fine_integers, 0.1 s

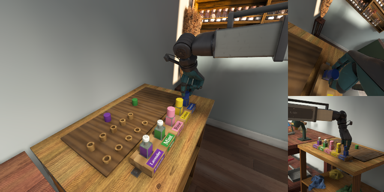R 621 -147 94, 5 14 -99, -32 -94 -15, 26, tips 14 22 122, 24 64 123, 6 63 123, -8 32 78, -18 32 70. Camera 498 428 367, 47 -75 -46, -85 -52 -2
62107,-14682,9399,-29533,4933,-409,2634,1438,2203,12200,2365,6358,12301,646,6314,12322,-849,3173,7832,-1800,3238,7049

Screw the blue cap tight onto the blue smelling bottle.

62093,-14679,9324,-29059,7385,-474,1095,1539,2851,12100,2315,6005,12251,642,6035,12291,-856,3148,7717,-1744,3274,7109
